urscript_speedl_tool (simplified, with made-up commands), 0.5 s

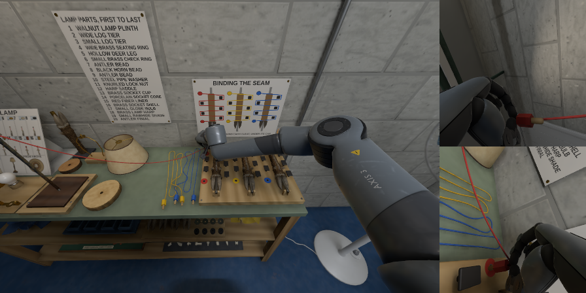R -64 483 577, 20 90 38, -75 -12 66, 0, tips 17 38 107, 24 50 105, 6 44 69, -13 41 62. L -725 -279 162, -87 12 48, -25 73 -64, 0, tips 18 -38 107, 24 -52 109, 6 -44 69, -13 -41 61. Base. Head 0 40. Camera 1286, 0 64 77, 100 0 0

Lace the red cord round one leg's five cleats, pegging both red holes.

right: speedl(in_tool([0.012, -0.006, -0.005, 0.00, 0.00, 0.00]), a=5)
right: rq_move(255)
right: set_thumb([0.000, 0.000, 0.000])
right: set_index([0.000, 0.000, 0.000])
right: set_middle([0.000, 0.000, 0.000])
right: set_ring([0.000, 0.000, 0.000])
left: speedl(in_tool([-0.001, 0.002, -0.001, 0.00, 0.00, 0.00]), a=5)
left: rq_move(254)
left: set_thumb([0.000, 0.000, 0.000])
left: set_index([0.000, 0.000, 0.000])
left: set_middle([0.000, 0.000, 0.000])
left: set_ring([0.000, 0.000, 0.000])
set_base([0.000, 0.000, 0.000])
set_head([0.00, 0.00])
